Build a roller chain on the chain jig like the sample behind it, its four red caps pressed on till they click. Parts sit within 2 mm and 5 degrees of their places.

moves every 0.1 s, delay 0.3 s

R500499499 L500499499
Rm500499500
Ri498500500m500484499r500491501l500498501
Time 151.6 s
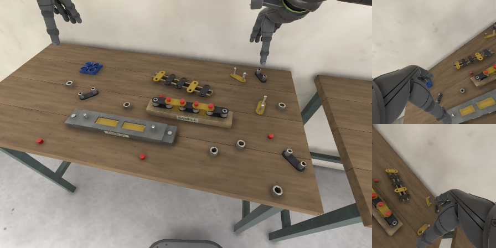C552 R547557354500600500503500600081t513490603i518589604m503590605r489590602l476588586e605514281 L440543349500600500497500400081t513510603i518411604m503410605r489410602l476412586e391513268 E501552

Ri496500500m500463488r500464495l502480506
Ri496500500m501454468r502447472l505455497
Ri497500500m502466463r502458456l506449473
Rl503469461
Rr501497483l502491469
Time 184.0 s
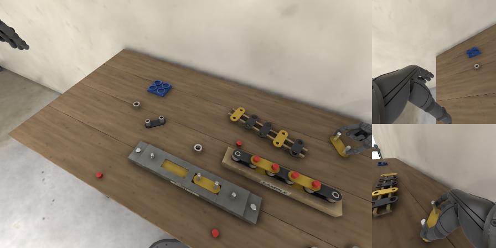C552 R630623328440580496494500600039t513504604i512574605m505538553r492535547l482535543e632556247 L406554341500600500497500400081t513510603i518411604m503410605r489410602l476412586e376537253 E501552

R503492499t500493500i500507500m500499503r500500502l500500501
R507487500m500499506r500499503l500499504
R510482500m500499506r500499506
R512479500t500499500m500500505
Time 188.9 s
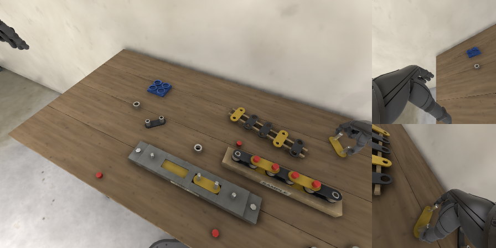C552 R630621328500600500501500600040t512503604i512575605m505536562r492534555l482533550e633551235 L406554341500600500497500400081t513510603i518411604m503410605r489410602l476412586e376537253 E501552

Rt501507500i501492500m500500499r500500499l500500499
R499498500t501510500i501487500m500500497r500500497l500500498
R497493501l501500498
R493487504500499500500t500512500i501487500m500500497l501500498
R483480512500498500500m500500497r500500498l501500498
R471476519501496500500r500500498l500500498
R461476524501494501500m500500497r500500498l500500498
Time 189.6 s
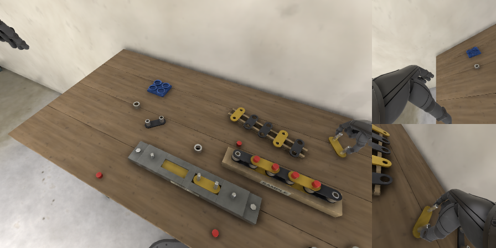C552 R629620328500600500500500600038t513504604i513573605m505536559r492534553l483533548e633551235 L406554341500600500497500400081t513510603i518411604m503410605r489410602l476412586e376537253 E501552

R456478524500491501500
R448483522500488502500m500500498r500500498l500501498
R441486520500485503500
R432491518500483503500t501513500m500501498r500500498e495502536
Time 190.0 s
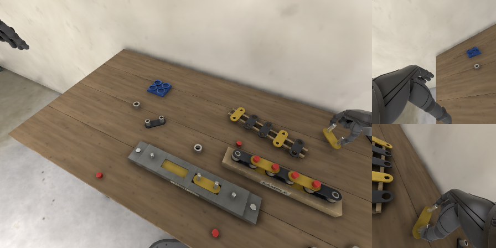C552 R620613335500600500495500600038t512504604i513572605m505537556r492534551l482533545e632552241 L406554341500600500497500400081t513510603i518411604m503410605r489410602l476412586e376537253 E501552

R427494516499482503500e493500539
R428497512499482503500e490502539
R432498508499483503500t501512500r500501499l500501499e489504537
R435499503499484503500e489504533
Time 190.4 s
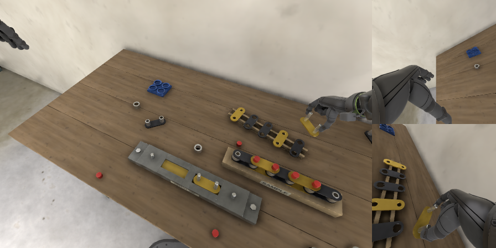C552 R599609342497600499478500597038t512504605i513572605m505537554r492534549l482534544e631553252 L406554340500600500497500400081t513510603i518411604m503410605r489410602l476412586e376537253 E501552

R437499499500485503500e488504531
R437499493500485503500e487502530
R437499489499485503500r499501499l500501500
R436499484499484502500
